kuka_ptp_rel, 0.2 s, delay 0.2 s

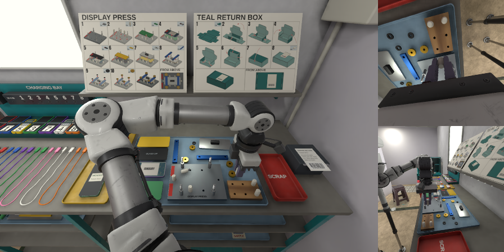R joints -39 108 81 126 70 86 3, 571 -170 121, -1 1 -100, -100 1 1, 15. Torso joints 638. Base. Head 0 38. Camera 256 0 563, 79 0 -62, 0 -100 0

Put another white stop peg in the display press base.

PTP_REL {A1 -4.81, A2 -1.47, A3 0.57, A4 -2.87, A5 1.35, A6 1.14, A7 7.19}
GRIP(6.6)
